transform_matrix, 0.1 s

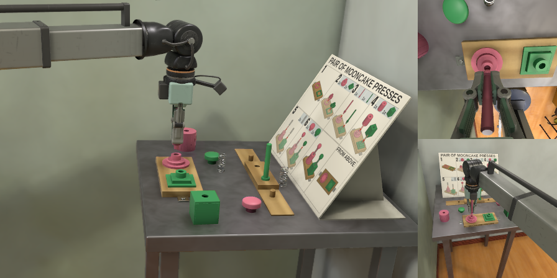R 812 258 87, 0 0 -100, 0 -100 0, 10. Camera 664 -943 512, 17 93 -33, 98 -16 7
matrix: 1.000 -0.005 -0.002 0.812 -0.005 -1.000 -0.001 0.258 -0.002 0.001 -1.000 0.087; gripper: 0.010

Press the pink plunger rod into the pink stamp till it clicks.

matrix: 1.000 -0.005 -0.004 0.813 -0.005 -1.000 0.000 0.258 -0.004 0.000 -1.000 0.086; gripper: 0.000
